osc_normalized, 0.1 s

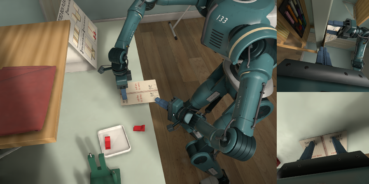R 504 4 17, -5 0 -100, 0 -100 0, 59. L 356 75 6, 66 -75 -4, 0 -5 100, 0. Base. Camera 505 904 869, -5 -72 -69, -99 12 -4

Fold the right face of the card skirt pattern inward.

[0.000, 0.000, 0.000, 0.000, 0.000, 0.000, -0.09, 0.000, 0.000, 0.000, 0.000, 0.000, 0.000, 0.34, 0.000, 0.000, 0.000]
